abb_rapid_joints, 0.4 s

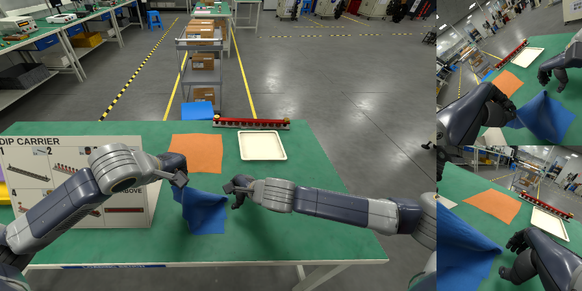R joints 44 70 -106 112 32 -58 86, 457 -50 53, -2 30 -95, 100 5 0, 40, tips 15 19 125, 21 74 125, 4 74 125, -12 74 121, -28 77 109. L joints 49 61 -73 124 46 -86 43, 436 105 168, 4 -10 -99, -95 30 -7, 0, tips 15 -40 125, 22 -52 126, 4 -50 126, -13 -47 121, -27 -49 110. Torso joints 527. Base. Head 0 43. Camera 116 0 613, 73 0 -68, 0 -100 0
T_ROB_R: MoveAbsJ [44.4,70.3,-105.5,112.1,32.3,-58.3,85.9], vmax, fine, tool0;
T_ROB_R: g_MoveTo 40.0;
T_ROB_R: Set_thumb [15.5,19.4,124.6];
T_ROB_R: Set_index [20.7,74.3,125.3];
T_ROB_R: Set_middle [3.8,74.5,125.4];
T_ROB_R: Set_ring [-12.2,74.4,121.2];
T_ROB_R: Set_little [-27.9,76.6,109.4];
T_ROB_L: MoveAbsJ [49.5,60.6,-73.0,124.3,46.2,-86.4,43.5], vmax, fine, tool0;
T_ROB_L: g_MoveTo 0.0;
T_ROB_L: Set_thumb [15.4,-40.0,125.2];
T_ROB_L: Set_index [21.8,-51.9,126.1];
T_ROB_L: Set_middle [4.3,-50.4,125.9];
T_ROB_L: Set_ring [-12.8,-47.1,121.4];
T_ROB_L: Set_little [-27.2,-48.9,109.5];
Set_torso [526.6];
Set_base [0.0,0.0,0.0];
Set_head [0.0,42.9];

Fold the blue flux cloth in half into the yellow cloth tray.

T_ROB_R: MoveAbsJ [46.0,72.5,-103.7,113.9,35.6,-59.0,84.4], vmax, fine, tool0;
T_ROB_R: Set_thumb [15.4,19.5,124.6];
T_ROB_R: Set_index [20.7,74.4,125.3];
T_ROB_R: Set_middle [3.9,74.5,125.4];
T_ROB_R: Set_little [-27.5,76.1,109.5];
T_ROB_L: Set_thumb [16.9,-61.1,116.9];
T_ROB_L: Set_index [19.8,-38.4,120.6];
T_ROB_L: Set_middle [4.7,-44.0,122.5];
T_ROB_L: Set_ring [-12.7,-47.3,121.1];
T_ROB_L: Set_little [-27.5,-49.3,109.5];
Set_base [0.0,0.1,0.0];
Set_head [0.1,43.0];
